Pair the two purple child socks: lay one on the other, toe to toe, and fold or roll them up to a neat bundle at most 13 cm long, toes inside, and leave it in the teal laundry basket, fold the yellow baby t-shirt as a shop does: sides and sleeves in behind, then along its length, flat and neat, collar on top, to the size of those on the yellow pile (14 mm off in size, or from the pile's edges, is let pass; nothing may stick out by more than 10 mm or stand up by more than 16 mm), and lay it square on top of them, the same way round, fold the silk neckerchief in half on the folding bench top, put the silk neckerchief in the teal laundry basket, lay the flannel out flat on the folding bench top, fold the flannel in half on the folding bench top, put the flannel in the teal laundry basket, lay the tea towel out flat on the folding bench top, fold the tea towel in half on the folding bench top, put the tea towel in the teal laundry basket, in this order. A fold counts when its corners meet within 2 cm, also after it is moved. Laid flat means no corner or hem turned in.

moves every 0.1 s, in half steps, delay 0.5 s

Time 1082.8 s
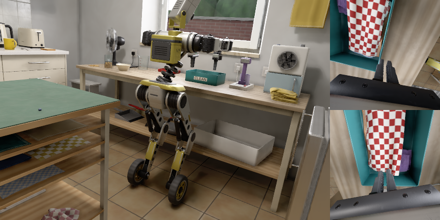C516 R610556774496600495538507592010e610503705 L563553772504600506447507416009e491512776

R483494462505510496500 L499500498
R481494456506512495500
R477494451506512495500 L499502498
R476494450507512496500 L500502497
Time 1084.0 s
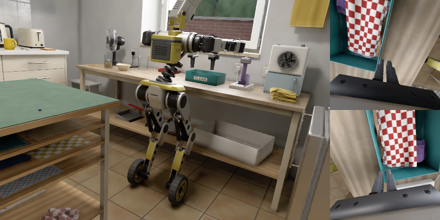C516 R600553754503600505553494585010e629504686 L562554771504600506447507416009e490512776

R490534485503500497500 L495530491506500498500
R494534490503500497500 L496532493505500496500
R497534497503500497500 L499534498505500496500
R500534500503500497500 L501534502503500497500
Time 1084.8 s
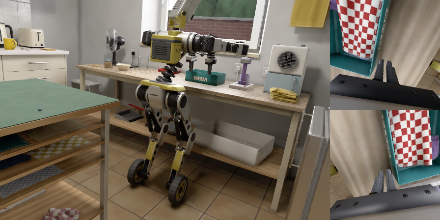C516 R595563746507599511553487584010e632509680 L561563768507599511447513416009e487518776

R500510500502500499500
hold
hold
R500500500
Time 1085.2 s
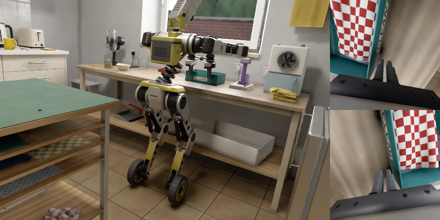C516 R596570747509599514553483583010e632511680 L561570769508599514447516417009e486522776

hold
R503502503 L501502504
R504502505502500499500 L502504506502500499500
R505504509 L505504509
R506504510503500497500 L506504510503500497500
R509504513 L510504512
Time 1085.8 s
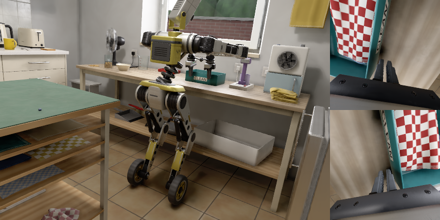C516 R596571747509598515553482583010e632512680 L561571769509598515447517417009e486522776

R509502513503500497500 L509502513504500499500
R509502516 L510500515504500499500
R510500518504500499500 L510500518503500497500
R512500521504500499500 L511500519503500497500
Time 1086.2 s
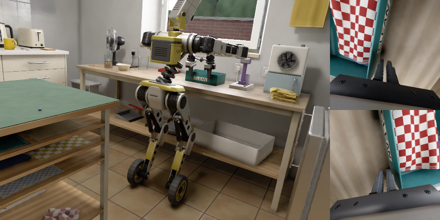C516 R597572748510598516553481583010e632512680 L562572770510598516448519417009e486522776

R514500522503500497500 L512500524503500497500
R515500524503500497500 L516500525503500497500
R518500527503500497500 L516500528503500497500
R516500528503500497500 L516500528504500499500
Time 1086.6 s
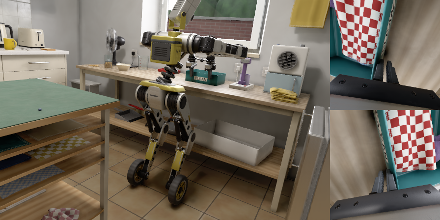C516 R598572751512598518553479582010e631512681 L564572773511598518448521417009e487522775

R515500530506500498500 L517500530504500499500
R517500530 L517500530503500497500
R519500531503500497500 L517500530505500496500
R517500530503500497500 L517500530
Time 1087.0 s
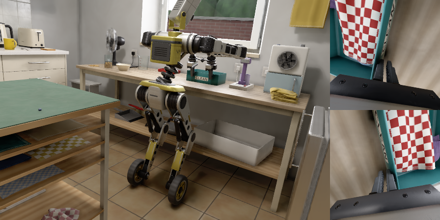C516 R602572756513597520552476582010e630513683 L567572778513597520448524418009e488522775

R517500530505500496500 L517500530503500497500
R516500528 L516500528503500497500
R516500528504500499500 L515500527503500497500
R515500527504500499500 L516500525503500497500
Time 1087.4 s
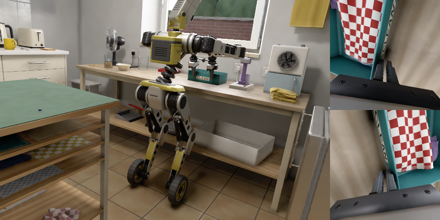C516 R605572763514596523552473581010e628513686 L571572785514596523449527418009e491521775

R515500527503500497500e490494513 L518500527506500498500
R516500528505500496500 L516502528
R519500529 L516502528503500497500
R517502530503500497500 L517500530505500496500
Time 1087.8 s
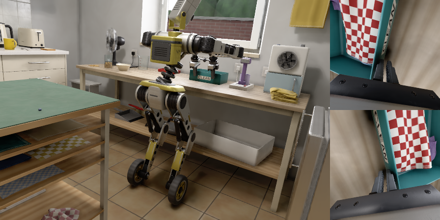C516 R609572769516595525551470581010e626513688 L574572791516595525449530419009e494521774

R517500530506500498500 L519498531
R517500530506500498500 L519500531504500499500
R519500529503500497500 L517500530506500498500
R516500528503500497500 L516500528505500496500
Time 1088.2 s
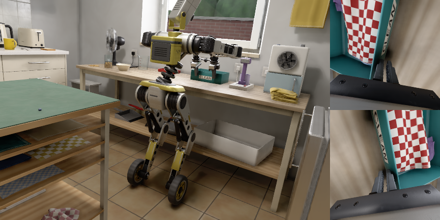C516 R612572775518594528551467580010e624513691 L578573797517595528450533420009e497521773

R516500528503500497500 L515500527503500497500
R514500525503500497500 L515500524503500497500
R512500521504500499500 L512500521503500497500
R510500518504500499500 L510500518503500497500
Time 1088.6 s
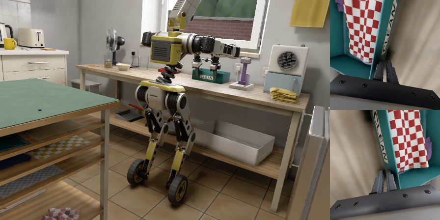C516 R616572781520593531550464579010e621514695 L582572803519593531450536421009e501520772

R509500516 L510500515
R508502512502500499500 L508500512
R504500507 L504500507
R503500503
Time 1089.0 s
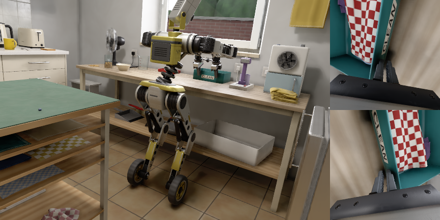C516 R619572787521592532549461578010e618514698 L585572809521592533451539422009e505519770

hold
hold
hold
hold
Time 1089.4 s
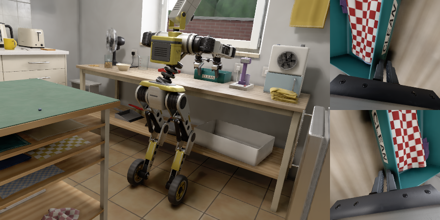C516 R621572790521592534549460577010e616514699 L587572812522592534451540423009e507519769

hold
R496496493498500501504 L496498493500500500505
R490494485497500500506 L490494485498500501506
R485488476496500501500 L483490477495500504500
R483486470495500504505 L481486471495500504505
R483484467494500505500e520484483 L478484468494500505500
R479484466493500504508 L478482468493500504508
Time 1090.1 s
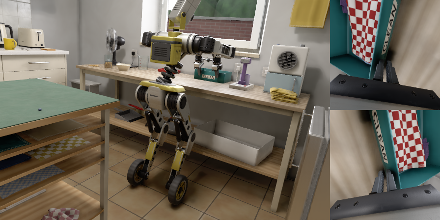C516 R621572790521591534549460577010e616514699 L587572812522592534451540423009e506519769

R480480464493500504500 L477480467493500504500
R480476462492500506514 L474476467493500504514
R482470457492500506500 L470470465491500505500
R481468456491500505514 L465466464490500506515
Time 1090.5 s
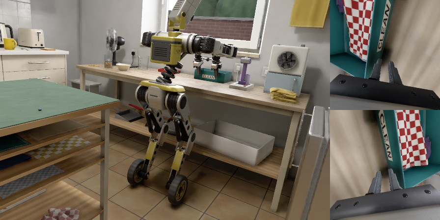C516 R617569783519593531550464579021e620512696 L582569805519593531450536421020e502519772

R481466453490500506500 L462466464491500508500e472480510
R481464450490500506514 L459466464492500506513
R483464446491500505500 L456466464491500505500
R483468446491500505510 L456468464491500505510
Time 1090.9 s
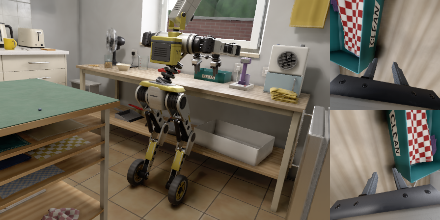C516 R614565776517595526551469580043e624509691 L578565799517595526449531420042e496517774

R482474447491500505500 L455472465491500505500
R483478446493500504506 L455478465492500506506
R483484443493498504500e517486470 L452484462494502505500
R482488442494498505506 L451488460495502504506
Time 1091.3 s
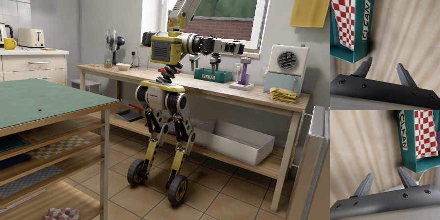C516 R610557766513597520552476582071e628505686 L569557791513597521448524418070e490513776

R480490436495496504500 L442490460495504504500
R480490430494494502506 L438490458494506505506
R482492426494492502500 L434492456494508505500
R482492426494492502505 L431492456495508504505
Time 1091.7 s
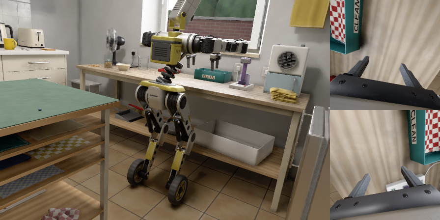C516 R606552754510598515553482583087e632503680 L559552784509598515447517417086e482512778

R481494425494492502500 L431492456495508504500
R483492428494490502503 L434494459495510504504e448492494
R484494432494490502500 L438494461495510504500e442476494
R485494439496490501503 L443494464497510503500e448474491
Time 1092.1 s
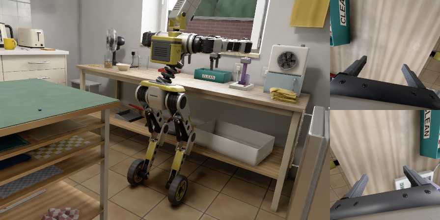C516 R602549740507599512550486586099e636502671 L547549775507599511444513418098e472512778

R487496448496492501500 L451496470497508503500e458486491
R489498457496494501500e507494471 L459498477497506503503
R494498468497496500500 L470498483497504503500
R496498480 L481498490
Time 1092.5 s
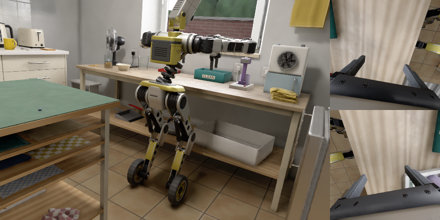C516 R598548724505600509544490589107e639502661 L532548766505600508438510422107e459510777

R498500491498498501500 L490500495498502501500
hold
hold
hold
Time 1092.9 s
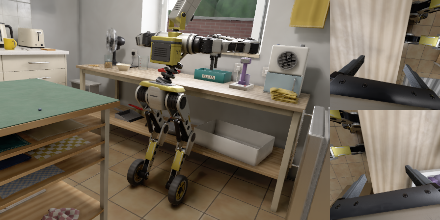C516 R595547713504600506539493592110e640501655 L522547760504600506434508426110e451508776

hold
hold
hold
hold
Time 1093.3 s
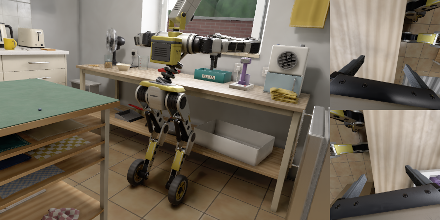C516 R595547711504600506538493592110e640501655 L520547759504600505433507426110e450508775

hold
hold
hold
hold
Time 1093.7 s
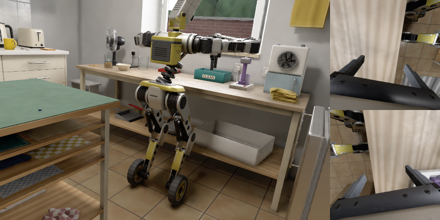C516 R595547711504600506538493592110e640501655 L520547759504600505433506426110e450508775

hold
hold
hold
hold
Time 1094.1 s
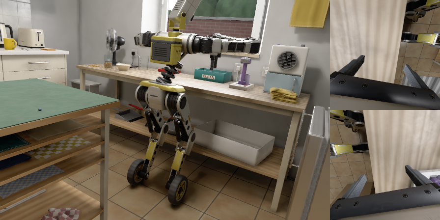C516 R595547711504600506538493592110e640501655 L520547759504600505433506426110e450508775

done
